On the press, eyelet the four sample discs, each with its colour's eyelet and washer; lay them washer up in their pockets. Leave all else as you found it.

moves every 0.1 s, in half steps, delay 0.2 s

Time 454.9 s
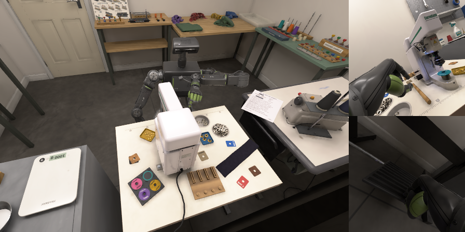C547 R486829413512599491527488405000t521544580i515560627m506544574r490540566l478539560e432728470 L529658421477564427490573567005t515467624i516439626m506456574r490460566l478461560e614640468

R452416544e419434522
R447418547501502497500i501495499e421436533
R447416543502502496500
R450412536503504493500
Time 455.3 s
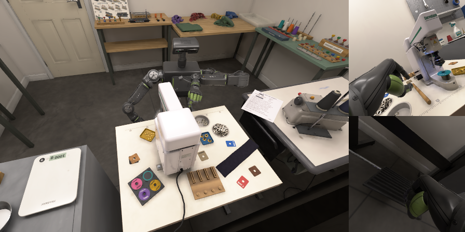C547 R479810418512599490527487405000t521544580i517551625m506544574r490540566l478539560e416713470 L529658421477564427490573567005t515467624i516439626m506456574r490460566l478461560e614640468

R454406524504506488500
R460402511507508484500
R463398502507510481500
R467400497508510479500e461426548
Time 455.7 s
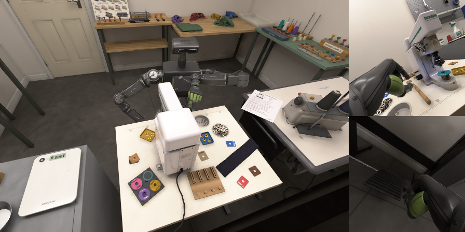C547 R468791426517598491523488404000t521544580i517548625m506544574r490540566l478539560e400699480 L529658421477564427490573567005t515467624i516439626m506456574r490460566l478461560e614640468

R468398494507512477500
R469398491508514479500
R468402494508512479500
R471404492508512479500
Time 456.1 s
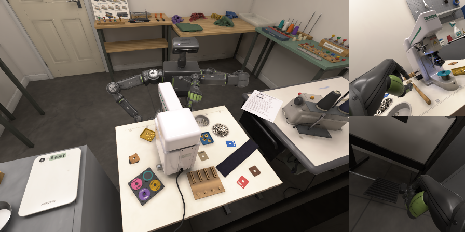C547 R461769426531595495514490401000t521544580i517548625m506544574r490540566l478539560e391683490 L529658421477564427490573567005t515467624i516439626m506456574r490460566l478461560e614640468

R472408494508512479500
R472404494507512477500
R472402494507510477500
R474398493506510475500
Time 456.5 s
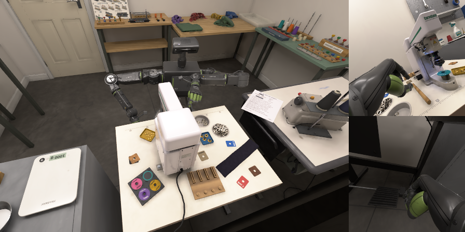C547 R454748424545589496503494400000t521544580i517548625m506544574r490540566l478539560e387676504 L529658421477564427490573567005t515467624i516439626m506456574r490460566l478461560e614640468

R477398493504510472500e501502547
R479398492501510471500e501510544
R480398491498508471500
R481398493497508469500
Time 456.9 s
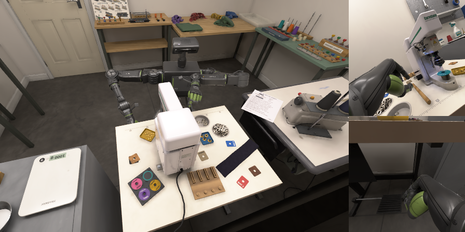C547 R449726422560580495494498400000t521544580i517548625m506544574r490540566l478539560e386674516 L529658421477564427490573567005t515467624i516439626m506456574r490460566l478461560e614640468

R483400492496510467500
R483400492496510467500
R484398489496508467500 L500500500498500501500
R484400486494508468500 L489506497493500500500
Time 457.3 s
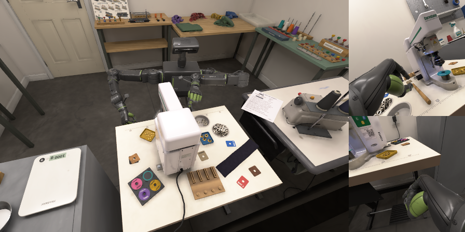C547 R445704421576564489487499401000t521544580i517548625m506544574r490540566l478539560e386676522 L529658421477564427490573567005t515467624i516439626m506456574r490460566l478461560e614640468

R490402480494508468500 L476512496486502497500
R499410465495508470500 L462516493478504495500
R512418448496508474500 L451520490472504494500e439508467
R525432430496506479500 L446524489470506493500e432510467
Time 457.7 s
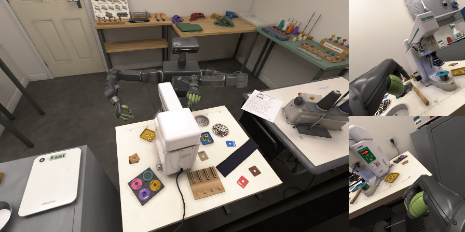C547 R442681417588543482481499402000t521544580i517548625m506544574r490540566l478539560e386677523 L526659420478560423491577563005t515467624i516439626m506456574r490460566l478461560e611641465

R534446418496504482500 L444526490468506494500e428516467
R544460411496504486500 L444526490468506494500e427518470
R549470413497504488500 L444526490468506494500e429522473
R554482420496504490500 L446522489468506494500e437536475
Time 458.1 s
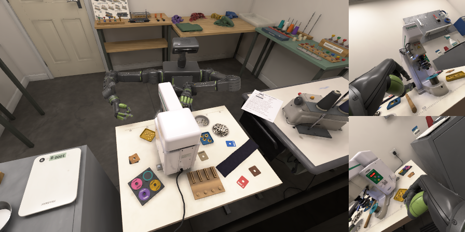C547 R446665403594527478477500403000t521544580i517548625m506544574r490540566l478539560e387673509 L515663418478543413498589545005t515467624i516439626m506456574r490460566l478461560e597643458

R554492428496504490500 L450522488474506495500e453546477
R543498447 L463514486483504496500e475546483
R529500468 L476506484492502498500e488540489
R517500485499500498500e507492484 L489502490e494522494
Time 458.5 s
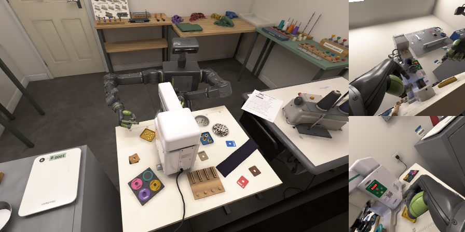C547 R458661386595519475475500403000t521544580i517548625m506544574r490540566l478539560e391669491 L502668414476524406504597524005t515467624i516439626m506456574r490460566l478461560e584650453

Le501510497
hold
hold
hold
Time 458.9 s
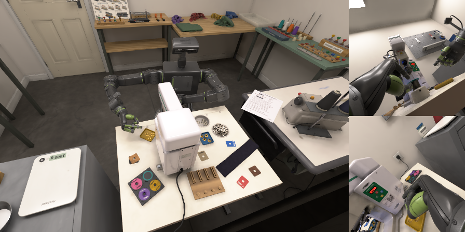C547 R461661381595517475475500403000t521544580i517548625m506544574r490540566l478539560e393667486 L499669412475521405505598520005t515467624i516439626m506456574r490460566l478461560e583656451

hold
R502496503
R503496505
hold
hold
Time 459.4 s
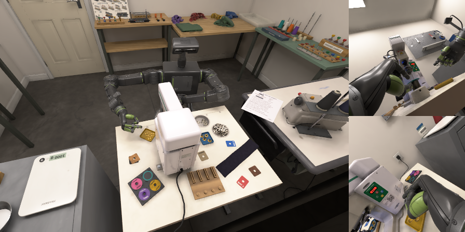C547 R461661381595517475475500403000t521544580i517548625m506544574r490540566l478539560e393667486 L499669412475521405505598520005t515467624i516439626m506456574r490460566l478461560e583656451

hold
R513492499500510500500
R524488497501516502500
R528484499501516502500
R523486500500516500500 L501498502
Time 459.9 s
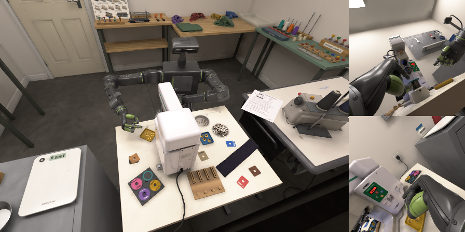C547 R462661381594518472472500404000t521544580i517548625m506544574r490540566l478539560e393666486 L499670412475521405505598520005t515467624i516439626m506456574r490460566l478461560e583656451

R524486501500516500500
R524488501502516499500
R527484497500518500500
R536478494500528500500
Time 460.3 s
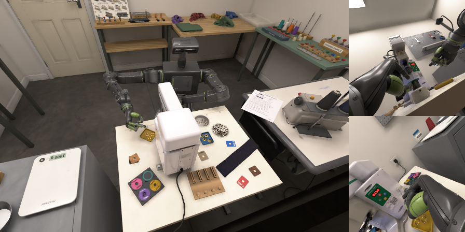C547 R467658380590519461461500408000t521544580i517548625m506544574r490540566l478539560e394660485 L499669412475521405505598520005t515467624i516439626m506456574r490460566l478461560e583656451

R547470492500534500500e525484456
R549468491497536499500e533470451
R544472491497532499500e540474447
R538482488499520498500e535480457
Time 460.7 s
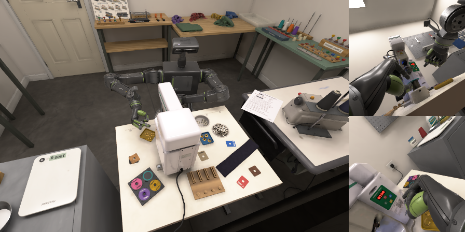C547 R474654379581519445444501417000t521544580i517548625m506544574r490540566l478539560e397659479 L499669412475521405505598520005t515467624i516439626m506456574r490460566l478461560e583656451

R527490486500510500500e526486470
hold
hold
hold
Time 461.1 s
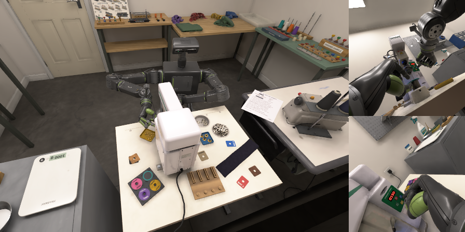C547 R482650375571517432431500427000t521544580i517548625m506544574r490540566l478539560e405654470 L499670412475521405505598520005t515467624i516439626m506456574r490460566l478461560e583656451

hold
R511498491e509506488
R520498483e516512476
R518498487500500500500i500499500
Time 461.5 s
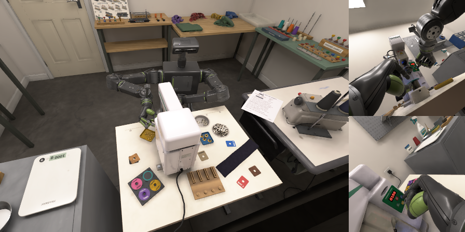C547 R482650375571518432431500428000t521544580i517548625m506544574r490540566l478539560e405654469 L499669412475521405505598520005t515467624i516439626m506456574r490460566l478461560e583656451

R517498494
R509496504i499504501
R501496513
R497498511i499504501
